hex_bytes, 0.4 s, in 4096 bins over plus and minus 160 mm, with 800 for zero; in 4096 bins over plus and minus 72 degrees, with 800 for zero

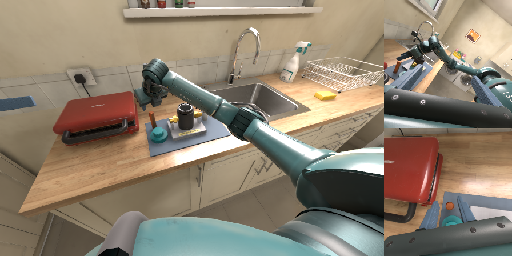R -180 321 495, -36 81 45, 78 0 63, 41. L -307 126 192, 88 7 47, 46 -37 -81, 110. Camera 462, 0 67 74, 100 0 0

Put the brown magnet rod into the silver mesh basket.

7F77F1815800800800A1A800800800800800800000
